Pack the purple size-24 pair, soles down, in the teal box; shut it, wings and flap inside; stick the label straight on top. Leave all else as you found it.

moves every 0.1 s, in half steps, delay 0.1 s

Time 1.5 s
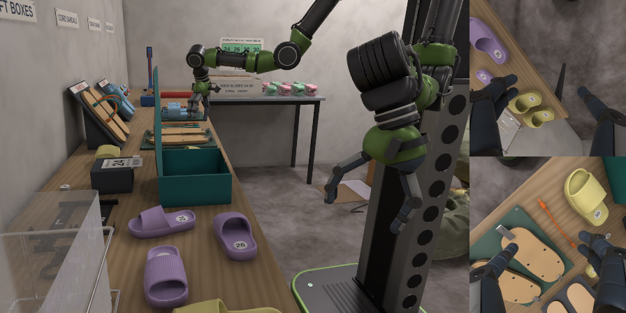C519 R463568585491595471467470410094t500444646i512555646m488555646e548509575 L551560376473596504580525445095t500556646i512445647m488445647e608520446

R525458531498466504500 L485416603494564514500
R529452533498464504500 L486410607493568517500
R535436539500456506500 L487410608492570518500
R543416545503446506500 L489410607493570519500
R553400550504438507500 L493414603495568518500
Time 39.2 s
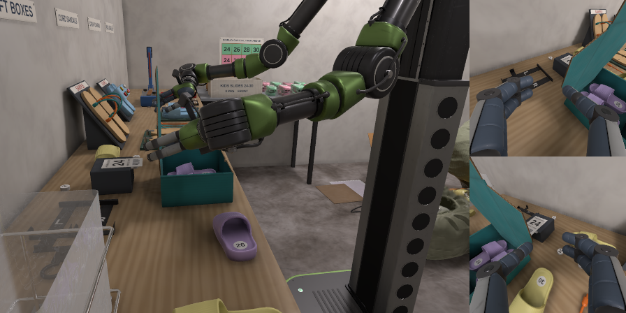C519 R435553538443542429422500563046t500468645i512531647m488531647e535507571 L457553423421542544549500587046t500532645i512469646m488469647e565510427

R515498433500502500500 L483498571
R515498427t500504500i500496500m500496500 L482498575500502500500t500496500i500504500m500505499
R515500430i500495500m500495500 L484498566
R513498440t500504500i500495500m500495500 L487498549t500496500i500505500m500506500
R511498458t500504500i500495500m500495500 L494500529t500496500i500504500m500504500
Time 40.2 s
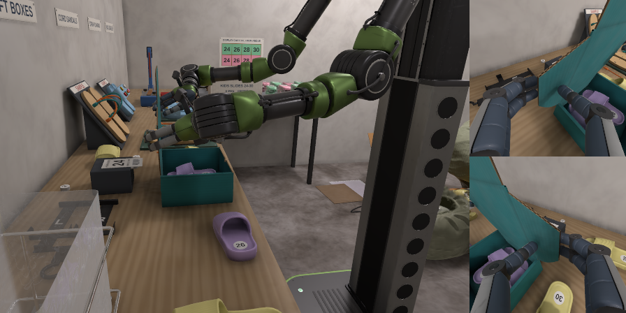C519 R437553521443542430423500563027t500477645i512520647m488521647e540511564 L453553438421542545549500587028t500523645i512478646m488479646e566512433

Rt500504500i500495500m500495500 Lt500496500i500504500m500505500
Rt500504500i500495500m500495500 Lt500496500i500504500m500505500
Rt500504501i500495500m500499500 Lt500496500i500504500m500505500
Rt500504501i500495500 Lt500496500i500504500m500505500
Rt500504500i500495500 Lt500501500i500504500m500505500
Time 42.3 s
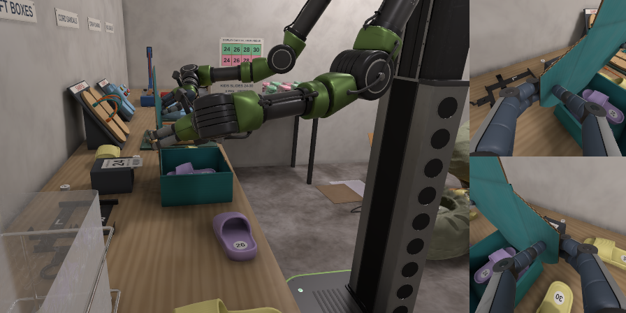C519 R437553521443542430422500563005t500489645i512507646m488515646e540511564 L453553438421542545549500587007t500515644i512495645m488488646e566512433

Lt500495498
Lt500494498i500504498m500506498
Li500505498
hold
R504498499500504500500 L504498502500496500500
R509498498500514500500 L510498505500486500500
R520500495500526500500 L518498511500474500500
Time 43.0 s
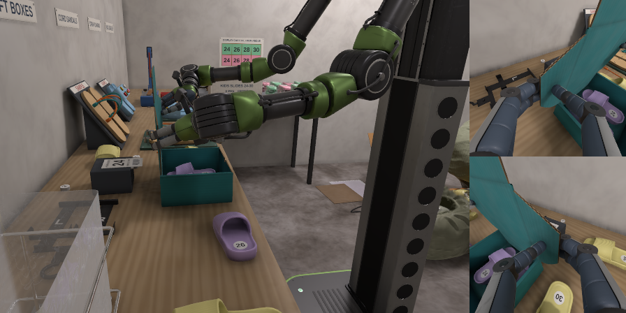C519 R438553521442542431424500565005t500489644i512507646m488515646e542511564 L453553438420542543548500588006t500515644i512496645m488489646e567513434

R532500493500540500500t500506498i500494497 L526498517500460500500
R540500491500552500500 L533498524500448500500
R543500488500558500500 L537500526500442500500
R546500485500560500500 L538498530500440500500m500508497
R549498480499552501500 L539498538501448501500
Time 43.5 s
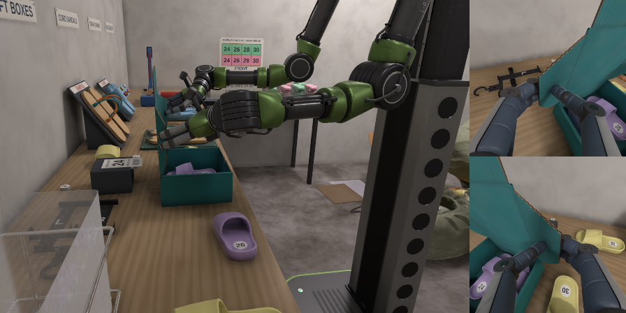C519 R443553520425543450445500583004t500491644i512508646m488516647e564520560 L458553440412543519522500598005t500513644i512496646m488487647e586521444

R554498470499542501500t500503499i500492497m500493497 L540498547501460501500
R559498455 L538498566500474503500
R560498438500512503500 L534498580t500498500i500507497m500508497
R559504431500502506500i500492497m500495499 L528504585498496507500i500508497
R556512436499498511500i500491496m500499500 L530512578497502511500i500509496m500504499
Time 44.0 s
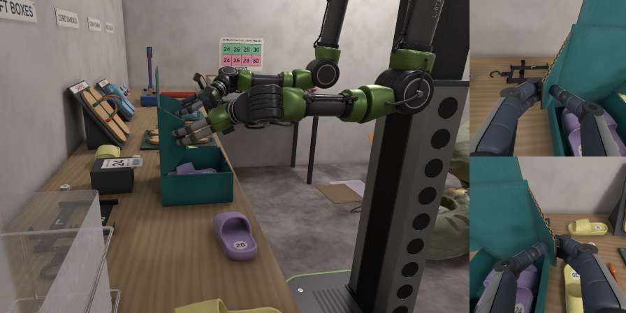C519 R453553513415542468465500594000t500492644i512507646m488511644e580523559 L465553451409542499499500600000t500511644i512496646m488493645e601523451

R562526461502496520500i500492496m500499500 L541526557492506518500t500497499m500501500
R567538485501494526500i500493497 L556538538489506523500i500509496m500501500
R574548501503496530500t500505498 L568548525487504528500i500508497
R575554508501498531500 L573552518487502528500
R573556510501500531500 L573554515487500528500
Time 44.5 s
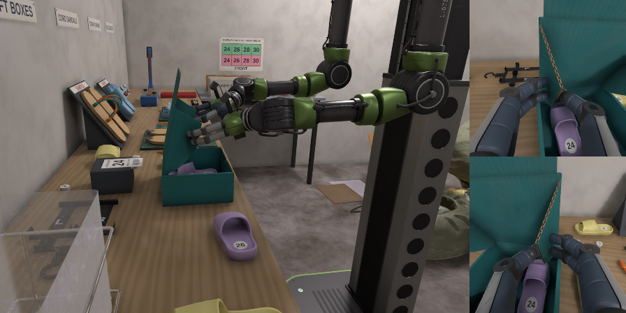C519 R465559508410530467464494593004t500489645i512511647m488509644e592523561 L474559460404529499500506600003t500514645i512494647m488495644e612523452

R572558511501500528500 L571558514489500526500i500510496
R570560512501502528500 L570560515489498526500
R569560511501502528500 L569560516490498525500
R570560512501502528500 L569560514490498525500
R564556515504500526500 L565556506487500522500
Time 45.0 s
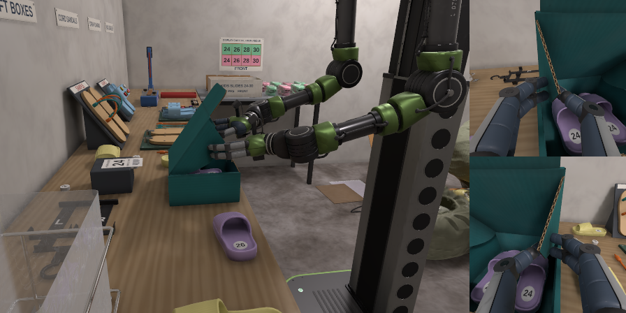C519 R479570510406510468467487594004t500490645i512511647m488509644e600522564 L488570463401510496497513599003t500514645i512493647m488496644e620522452

R550546523510494520500 L553544496483506518500
R531532526515490516500 L537530488481510509500
R516518521t500504498i500487495 L522518488486510505500i500513494
Rt500504499 L512510492
R504504502504496502500
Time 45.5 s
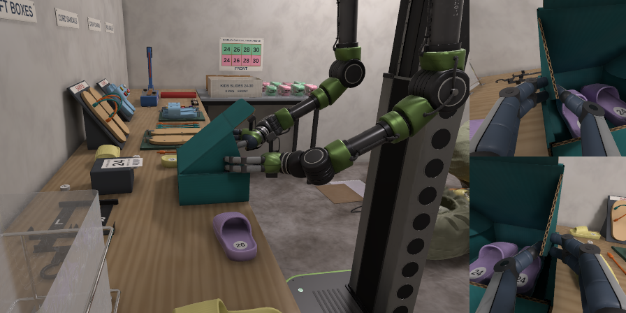C519 R485576514406502465466478591003t500490645i512510647m488509644e601522563 L495576462400502499499522598002t500514645i512494647m488496644e621521453

R503500500 L503500500i500512495
hold
hold
hold
Rt500504498i500489496
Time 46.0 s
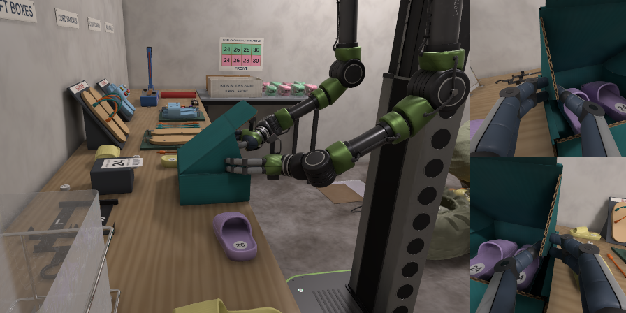C519 R485577515407502464465477591004t500489645i512511647m488509644e601522563 L495577461400502500500522597002t500514645i512494647m488496644e621521453

Rt500502499i500495498
Rt500499500i500501500
Rt500498500i500502500m500502500
Rt500497500i500503500m500504500
Rt500496500i500503499m500505500
Rt500493500i500506499m500508501
Rt500494500i500506499m500505502
Rm500504502
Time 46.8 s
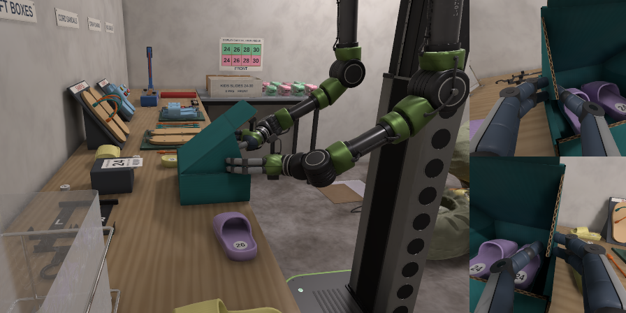C519 R485577514407502464465477591020t500481645i512520647m488517645e601522563 L496577461400502500500522597002t500513645i512494646m488496644e621521453

Rt500498500i500503499
Ri500501500m500501501
R520498504i500499500
R543498509m500501500
R569496516i500498500
R584494519t500497500i500499500m500503500
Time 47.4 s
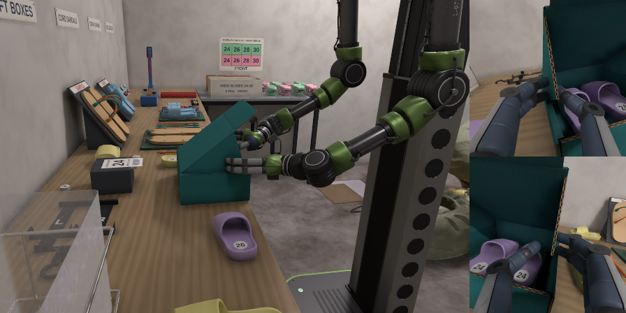C519 R489576515407502464465477591023t500480645i512521646m488519647e605521564 L495577462400502500500522597002t500514645i512495646m488496644e621521453

R591480512507494502500t500490500i500509500m500510500
R591460499515488505500t500490500i500509500
R589436482528478507500i500507500
R588416467539468511500
R582404456549460513500
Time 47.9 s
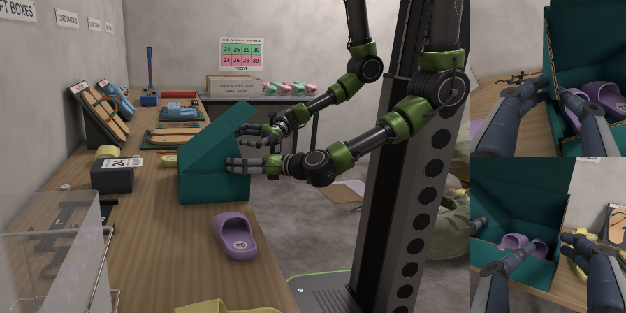C519 R508568514411504455457465583041t500470645i512529646m488528647e623515567 L496577462400502500500522597002t500514645i512495646m488496644e621521453

R572402451555458513500
R555402448559458514500
R540402443561460517500
R522398437561462523500
R505392431559466527500
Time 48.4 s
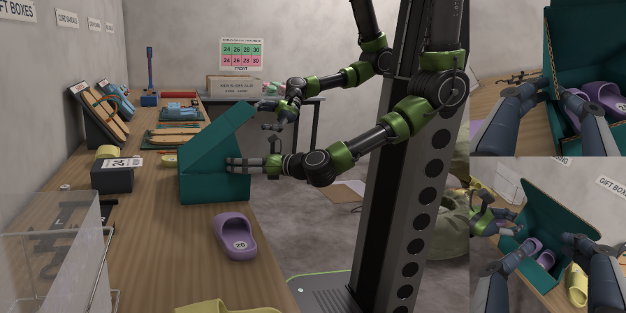C519 R520549503425518436443433548042t500470645i512529646m488529647e630510577 L496577462400502500500522597002t500514645i512495646m488496644e621521453

R490390426556472533500
R479392422553480535500
R474408426546488534500
R474428435538494528500
R472448442531498523500
